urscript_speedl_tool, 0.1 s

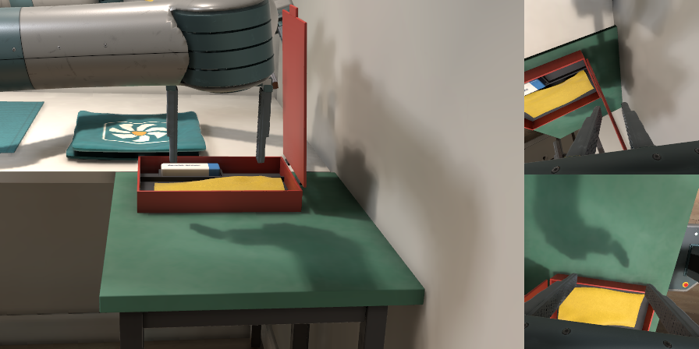R -57 338 1189, -1 100 8, -99 0 -14, 128. L 57 255 1454, 33 65 -68, 93 -34 12, 38. Base. Camera 1255, 1 30 95, 100 -4 0

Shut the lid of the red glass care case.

speedl(in_tool([0.208, 0.053, -0.025, -0.02, 0.09, 0.00]), a=5) # right
rq_move(0) # right
speedl(in_tool([-0.048, -0.084, -0.021, 0.13, -0.01, 0.60]), a=5) # left
rq_move(179) # left
set_base([0.000, 0.000, 0.00])
